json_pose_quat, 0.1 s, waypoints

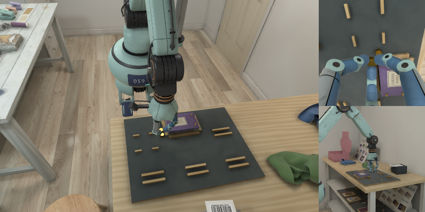R 454 14 80, 0 -1 -100, -81 59 0, 11, tips 0 -14 146, 11 6 146, -12 7 146. Base. Camera 848 -93 615, -68 16 -72, 19 98 4
{"arm": {"position": [0.454, 0.014, 0.080], "rotation": [0.002, 0.452, -0.892, 0.002], "gripper": 0.011, "thumb": [0.000, -0.014, 0.146], "index": [0.011, 0.006, 0.146], "middle": [-0.012, 0.007, 0.146]}, "base": [0.000, 0.000, 0.000]}

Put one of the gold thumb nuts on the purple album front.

{"arm": {"position": [0.446, 0.053, 0.080], "rotation": [0.005, 0.550, -0.835, -0.001], "gripper": 0.000, "thumb": [0.000, -0.008, 0.143], "index": [0.003, 0.002, 0.142], "middle": [-0.004, 0.002, 0.141]}}
